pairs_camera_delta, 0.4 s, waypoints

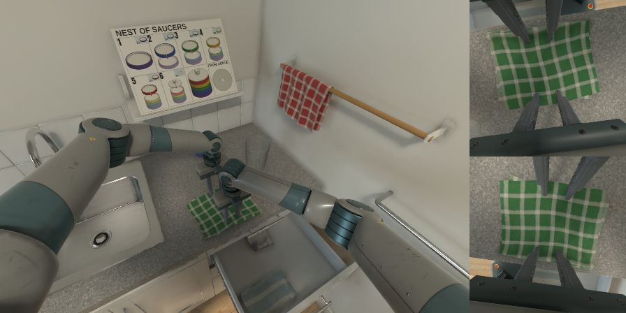R -12 234 827, -2 71 70, 88 -33 36, 41. L -81 149 916, 3 77 64, -87 33 -36, 40. Base. Head 10 42. Camera 1671, 0 -74 -67

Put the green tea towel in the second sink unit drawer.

R: position x=+0 y=+10 z=+10 rotation rx=+0.3 ry=+0.0 rz=+0.0 | L: position x=+0 y=+11 z=+10 rotation rx=+0.1 ry=+0.1 rz=+0.0 | base forward=+0 left=+0 turn_left=+0.0 | head pan=-0.1 tilt=+0.0
